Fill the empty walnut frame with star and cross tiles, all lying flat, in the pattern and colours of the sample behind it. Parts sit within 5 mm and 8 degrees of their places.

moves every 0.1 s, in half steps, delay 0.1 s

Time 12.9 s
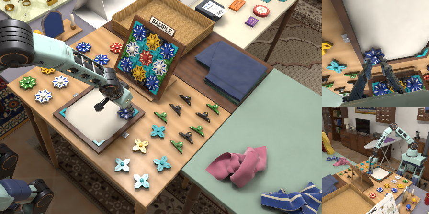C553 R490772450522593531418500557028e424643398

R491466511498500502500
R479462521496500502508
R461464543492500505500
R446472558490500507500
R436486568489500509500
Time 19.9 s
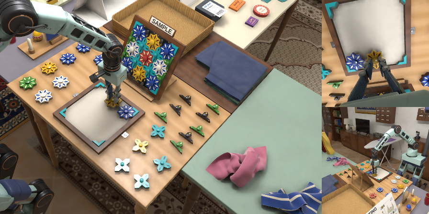C553 R475771462500600500418500557021e418644427

hold
hold
R500502500500500500510
R500502500500500500507
hold
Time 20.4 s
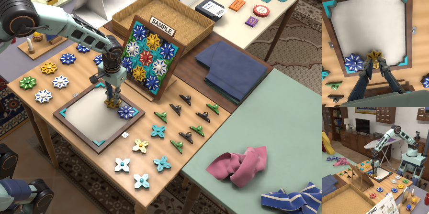C553 R475773462500600500418500557021e419645427

hold
hold
hold
R500488500
R498476502
R493464512
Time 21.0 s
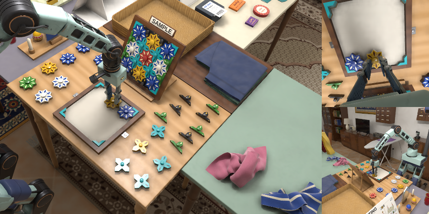C553 R475771463500600500418500557028e418644427

R486460529500500500508
R473462552
R463472573
R455486585
R454496589
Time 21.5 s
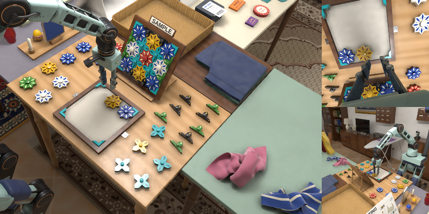C553 R468762476501600500418500557036e413640431

R453500587
R452500589
R452502591
R454502589
R454500591
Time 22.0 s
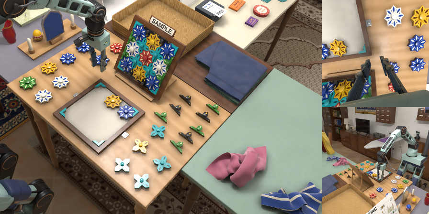C553 R456762500501600500418501557036e407644444

R453500587
R452504589
R454508589
R454514589
R453518587
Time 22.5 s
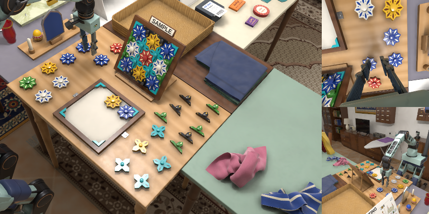C553 R443763525501600500418501557036e401652457

R459520577
R468518564502502500500
R477514544
R488510525
R495504512
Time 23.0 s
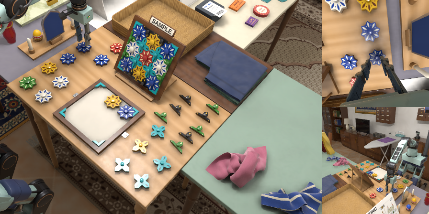C553 R434768542501600500418501558036e396666469

R498502504
hold
hold
hold
R500506500
R498514500
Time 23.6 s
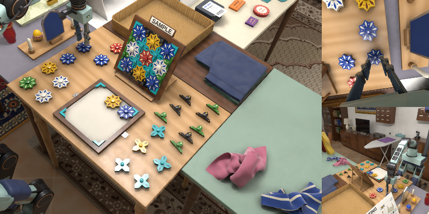C553 R434768543501600500418500558036e396667469

R498522500
R498526500
R500522500
R500516500
R500508500
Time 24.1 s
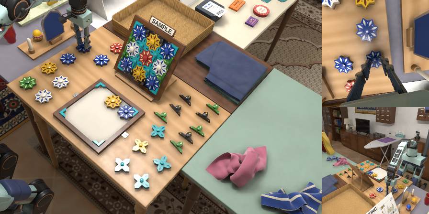C553 R433774543500600500418500558036e396670470

R500504500500500500478
hold
R500498500
hold
hold
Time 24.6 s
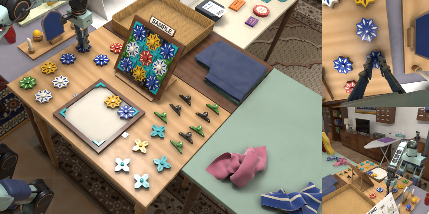C553 R433775543500600500418500558021e396671471

R500500500500500500492
hold
R500496500
R500486500
R502472498
R505458486
R512450467
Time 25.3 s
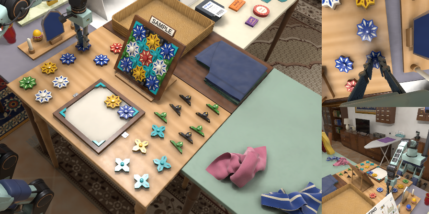C553 R433772543501600500418500558021e396669470

R524454440500502502500
R533466420498504502500
R538482405498504500500e524438442
R540492401498504500500e524446442
R542498397498504500500
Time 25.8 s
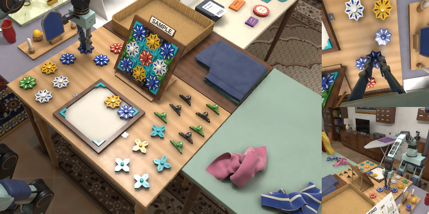C553 R440762526500600500420500560021e399652458

R542500399498506502500
R542502397
R542504399500504500500
R540508401500506500500
R540512401
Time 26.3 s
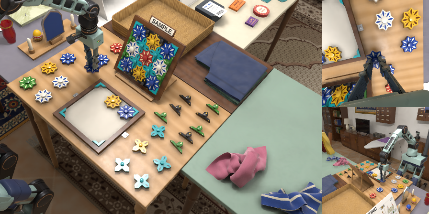C553 R451762498500600501422500563021e404641443

R537514413498504500500
R529512428
R519508451498502500500
R512506471
R505504486
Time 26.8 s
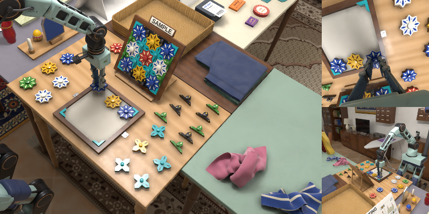C553 R460765476500600500424500565021e409637433

hold
hold
hold
hold
R502506502500502500500
R502512502500504500500
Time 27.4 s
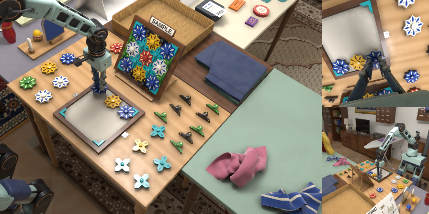C553 R460766474500600500425500566021e410638433

R500516500
R500518500
R500520500
R500520500
R500514500
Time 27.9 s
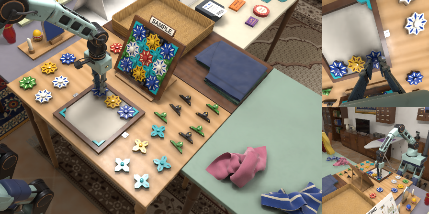C553 R460770475500600500426500567021e411640434

R500508500
R500504500
hold
hold
R500500500500502500510
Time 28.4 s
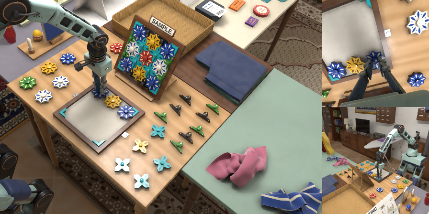C553 R461773475500600500426500567021e412641435

R500500500500502500507
hold
hold
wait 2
R500490500
R498478498
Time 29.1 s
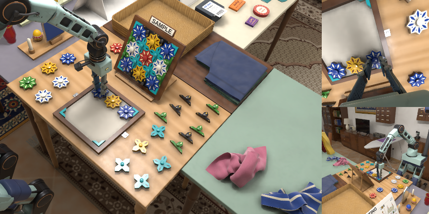C553 R461773475500600500426500567028e412641435

R484464497
R468456494500500500508
R441460492
R417472487500502500500
R405486484
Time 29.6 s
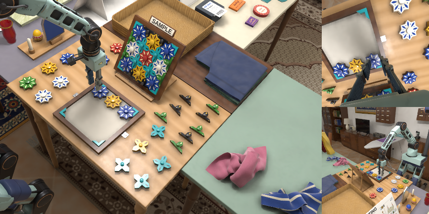C553 R453764473500600500426500567036e405633432

R399496482500502500500
R399504482500502502500
R399508482498504502500
R397512483
R403516484
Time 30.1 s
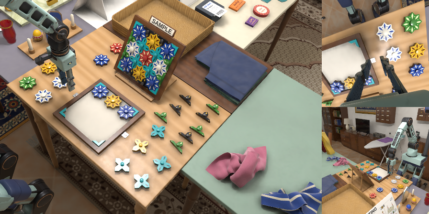C553 R426763469501600500428500570036e390622429

R413520486500502502500
R429520489
R449514491
R470508494
R486504499
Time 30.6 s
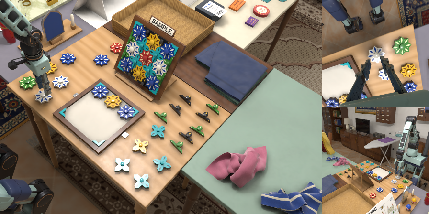C553 R404767466501600500429501571036e381620431

R496502500
hold
hold
hold
R500508500
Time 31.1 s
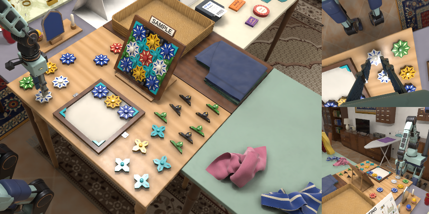C553 R403768466500600500429500571036e381620431

R500516500
R500522502
R500524502
R498524500500502500500
R500516500
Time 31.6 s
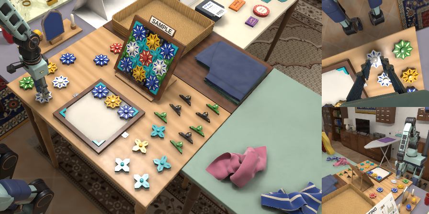C553 R403773466500600500429500571036e383622435

R500510500
R500504500500500500478
hold
R500498500
hold
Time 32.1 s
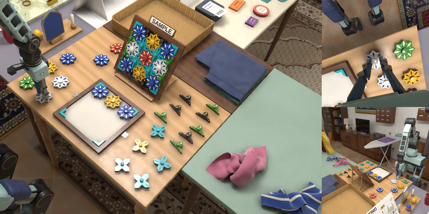C553 R402775466500600500430500571023e384624437

hold
hold
R500498500500500500492
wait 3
R500488498
R504472498
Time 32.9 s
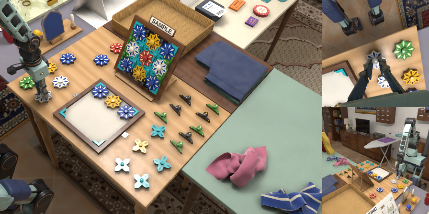C553 R402774466500600500430500571021e384623437

R514458495500498500500
R529450488
R555454478500496500500
R578466471500496500500
R592482466500496500500
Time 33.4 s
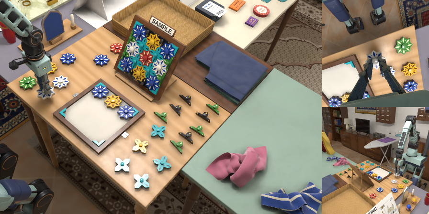C553 R409764463500600500428500570021e382618427

R594496462500494500500
R596500462500494498500
R596500462500494498500
R594500462498494498500
R596500462500494498500
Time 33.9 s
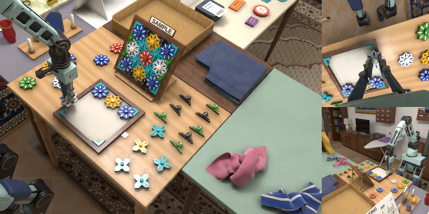C553 R434762453499600500425499566021e393621420

R596502464500494498500
R596504462500494498500
R596510462
R590512464500496498500
R580512469500494498500
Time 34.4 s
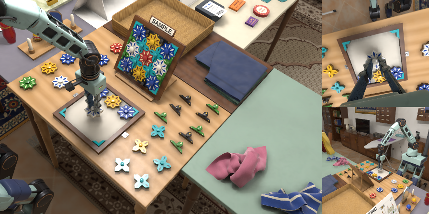C553 R463763441499600500421500562021e410630415

R568512474500496498500
R547510481500498498500
R527506488
R514502495
hold
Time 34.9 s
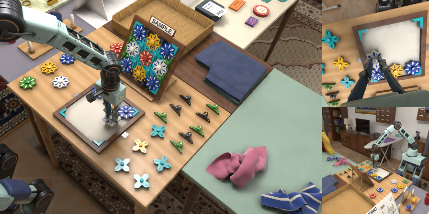C553 R477766435500600500419500559021e416636413

hold
hold
hold
R500504500
R500510502500498500500
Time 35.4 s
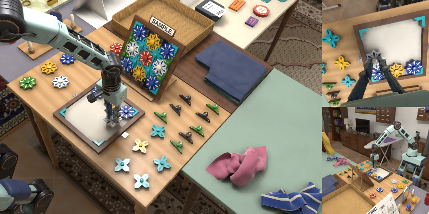C553 R477766435500600500419500559021e416636413

R500518502
R500520502
R500522500
R500520500
R500514500
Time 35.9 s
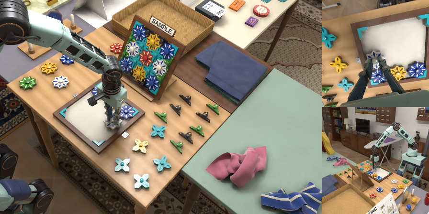C553 R477771436500600500419500559021e419638414

R500508500
R500504500
hold
hold
R500502500500500500510
R500502500500500500507
